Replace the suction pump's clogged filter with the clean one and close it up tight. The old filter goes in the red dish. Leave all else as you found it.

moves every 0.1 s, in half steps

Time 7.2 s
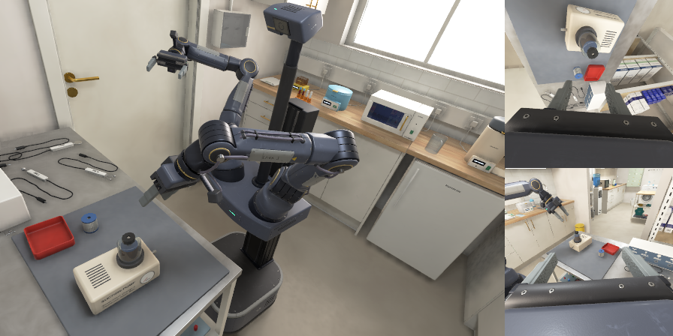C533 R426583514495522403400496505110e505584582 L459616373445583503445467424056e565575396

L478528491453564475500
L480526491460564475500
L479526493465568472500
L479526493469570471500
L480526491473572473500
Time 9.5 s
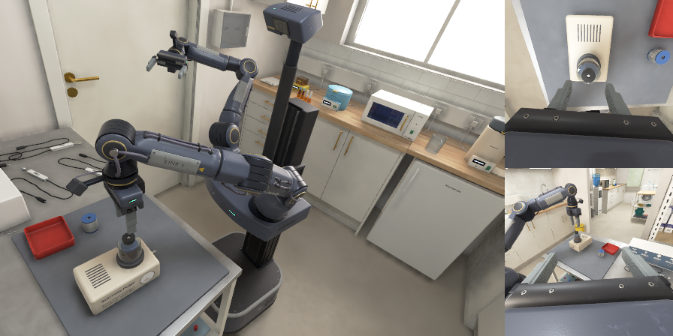C533 R426583514495522403400496505110e505584582 L445634369500600500433500574056e517596389

L504554499500520500500e517520474
L503554499501520503500
L502548501501518503500
L502536501500514500500
L502520501500508500500
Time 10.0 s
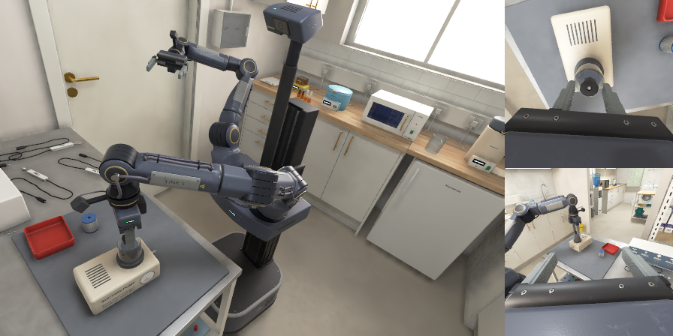C533 R426583514495522403400496505110e505584582 L445648368500600500446500584046e521600383

hold
hold
hold
L502498501500500500460
L502498501500500500460
L502498501500500500460
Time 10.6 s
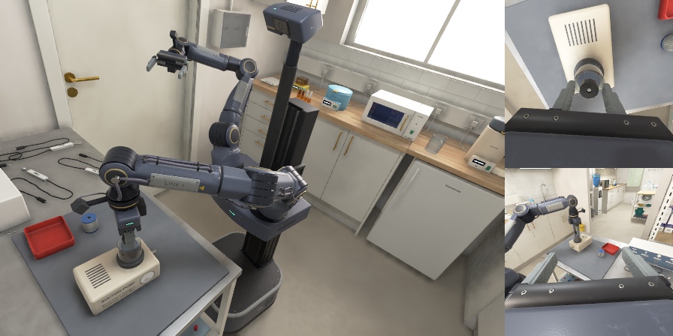C533 R426583514495522403400496505110e505584582 L445649368500600500447500585041e521601383

hold
L504500501500500500467
hold
L504500499500492500500
L503500499500456500500
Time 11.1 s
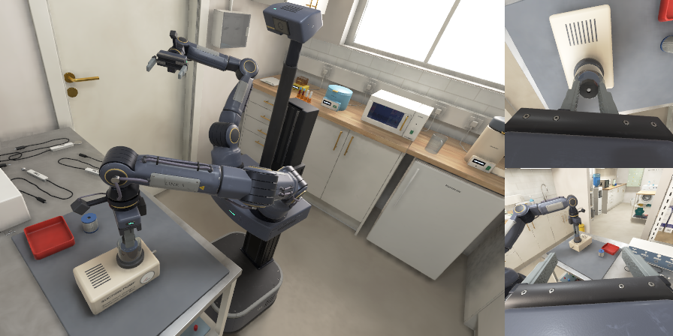C533 R426583514495522403400496505110e505584582 L445649368500600500442500582030e521601383

L502498501500416500500
L502498501500396500500
L502498501500394500500e498492506
L502498501500392500500
L502498501498392499500
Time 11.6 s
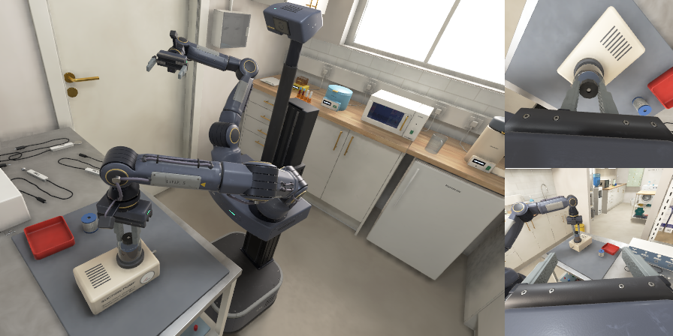C533 R426583514495522403400496505110e505584582 L445649368500600500400500499030e521598385

L502498501498392499500
L502498501500390500500e498494506
L502498501500394500500
L502498501500392500500
L500498500500392500500
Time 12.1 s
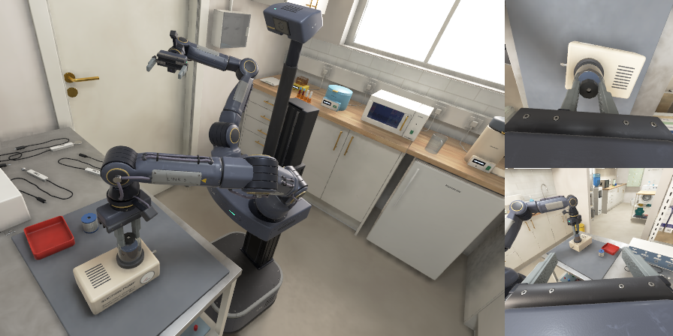C533 R426583514495522403400496505110e505584582 L445649368500600500447500415030e521595388

L500498500500390500500
L500498500500390500500
L500498500500390500500
L500498500500390500500e496494507
L501498498500392500500
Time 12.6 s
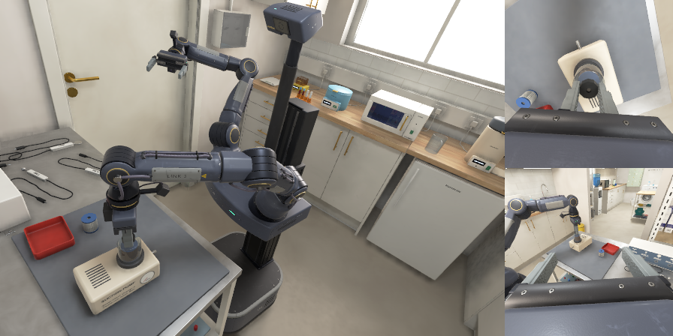C533 R426583514495522403400496505110e505584582 L445649369501600500544500410030e520592391

L501498498499390502500
L501498498499392502500
L503498499500390500500
L502498501500392500500
L502498501500390500500e497494510
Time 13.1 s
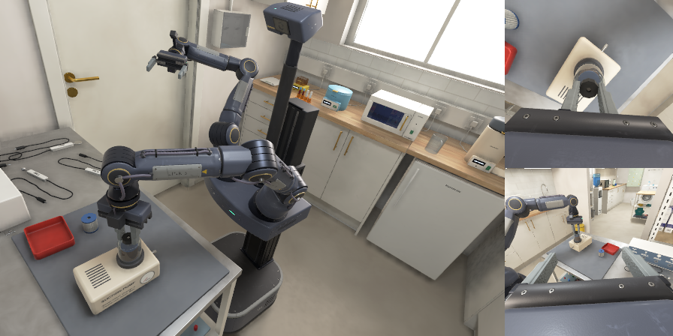C533 R426584514495522403400496505110e505584582 L445649368500600501599500490029e519589394

L502498501500390500500
L502498501500392500500
L502498501500394500500
L502498501500392500500
L502498501500392500500
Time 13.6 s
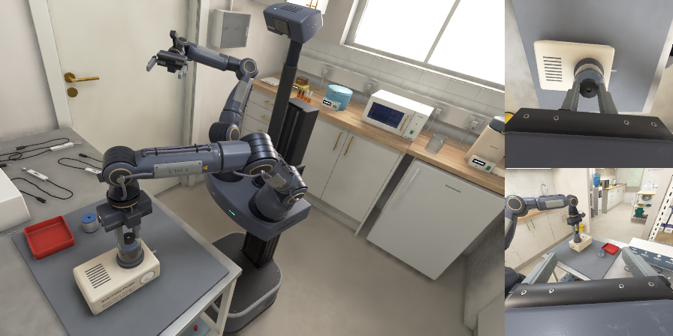C533 R426583514495522403400496505110e505584582 L445648368500600501562500578029e517587398

L503498499500394500500
L501498498500398500500e493498508
L501498498500436500500
L501498498500474500500
hold
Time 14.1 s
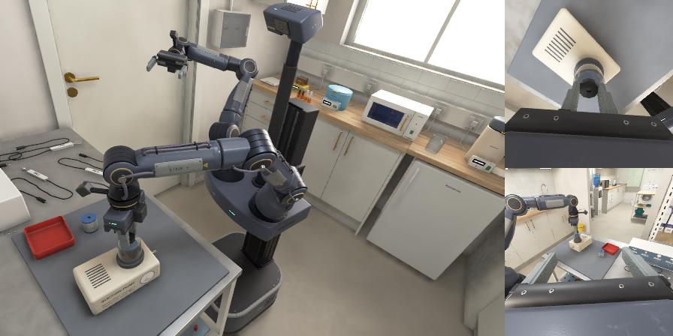C533 R426583514495522403400496505110e505584582 L445648368499600500508500600029e517585400

hold
L502498501500500500500
hold
hold
hold
L502498501500500500500
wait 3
L502498501500500500511
hold
hold
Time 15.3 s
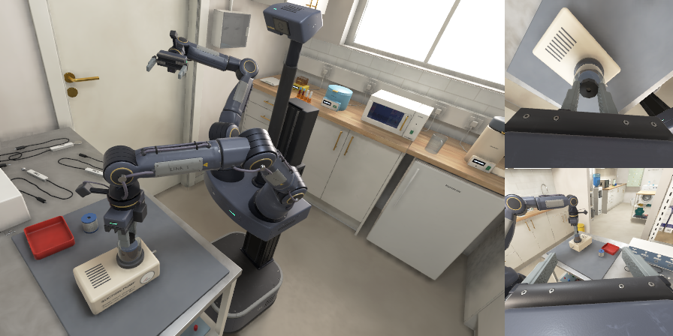C533 R426583514495522403400496505110e505584582 L445648368499600500506500600031e517585400

hold
L504500501500502500500
L504500499500532500500
L503498499500578500500
L503498499501606498500
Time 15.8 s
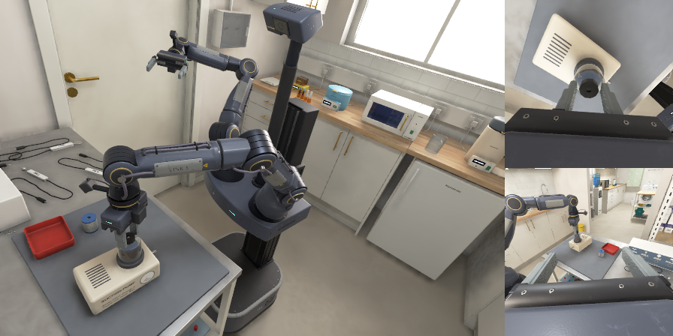C533 R426583514495522403400496505110e505584582 L445648368500600500532500595040e517586399

L502500501500612500500
L502498501500614500500
L504498501500612500500
L502498501500612500500e506514481
L503498499500612500500
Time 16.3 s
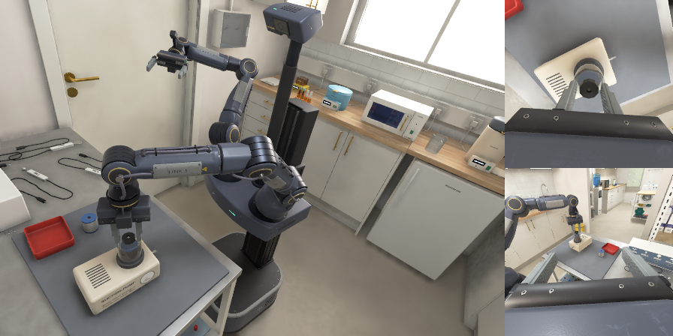C533 R426584514495522403400496505110e505584582 L445648369500600500598500520040e518588396

L503500499500614500500
L502500501500612500500
L502498501500612500500
L504498501500614500500
L504498501500612500500
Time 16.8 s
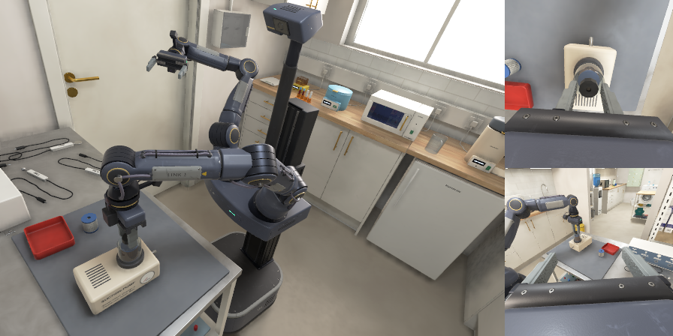C533 R426583514495522403400496505110e505584582 L445648368500600500573500432040e519591392

L502498501500612500500e503516484
L503498499500612500500
L503500499500614500500
L502500501500612500500
L502500501500612500500
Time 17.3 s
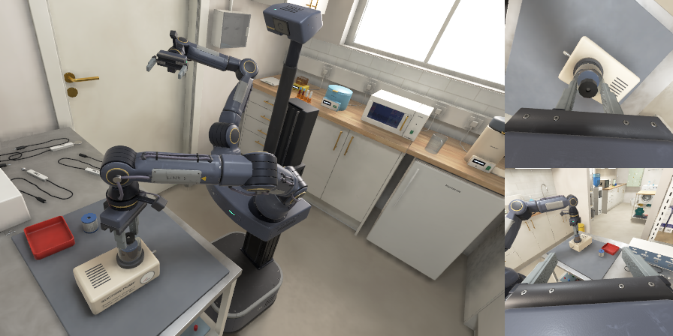C533 R426583514495522403400496505110e505584582 L445649368500600500467500405040e520594389

L502498501500612500500
L502498501500614500500e502514486
L504498501500612500500
L502500501500612500500
L502498501500610500500
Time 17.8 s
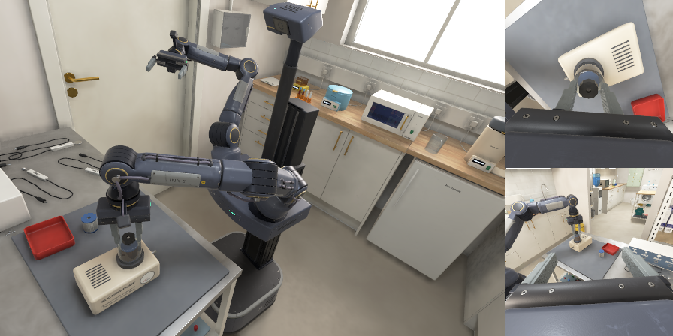C533 R426583514495522403400496505110e505584582 L445649368500600500402500480040e521597386

L502498501500614500500
L502498501500612500500e501516490
L502500501500612500500
L503500499500582500500
L503498499499538502500
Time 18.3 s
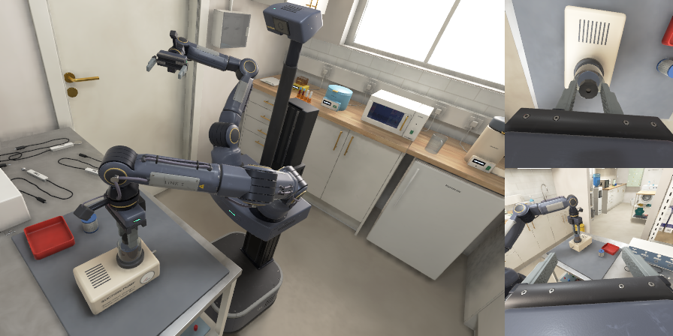C533 R426583514495522403400496505110e505584582 L445649368500600500428500570040e521600384

hold
L504498501
hold
L502498501500500500460
hold
